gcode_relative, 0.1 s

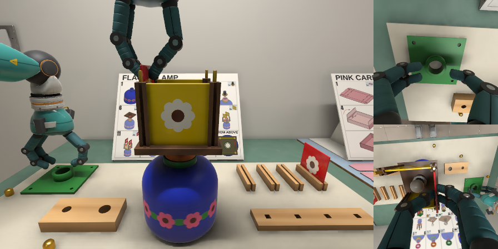R 483 58 280, 0 5 -100, 1 100 5, 0, tips 0 -8 145, 12 7 146, -12 8 146. L 599 313 48, -1 0 -100, 0 -100 0, 48, tips 0 34 130, 12 -32 131, -12 -32 131. Base. Head 0 17. Camera 199 0 281, 96 0 -30, 0 -100 0

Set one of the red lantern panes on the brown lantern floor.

T1 G91 G1 X-0.2 Y0.0 Z-7.3 A0.0 B0.0 C0.0 S0.2
T2 G91 G1 X0.0 Y0.0 Z0.0 A0.0 B0.0 C0.0 S48.5
